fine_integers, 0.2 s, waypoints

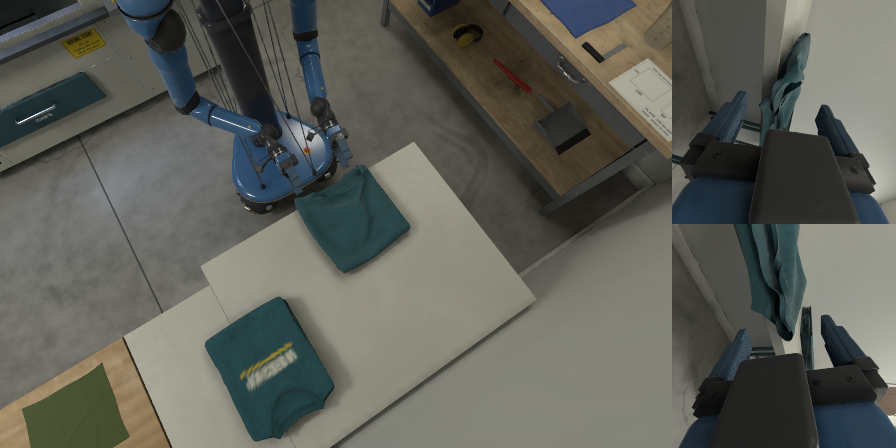R 488 -77 25, 99 -1 -17, 17 0 99, 94. L 488 126 24, 98 -9 -17, 17 -2 98, 94. Base. Camera 1003 -234 1243, -26 16 -95, 52 85 0
48845,-7739,2453,13349,13336,11153,9400,48809,12612,2443,13847,12643,10638,9400,0,0,0

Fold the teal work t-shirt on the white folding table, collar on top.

50823,-7772,2428,13370,13292,11109,9400,50597,12447,2619,13788,12728,10698,9400,19,1,0
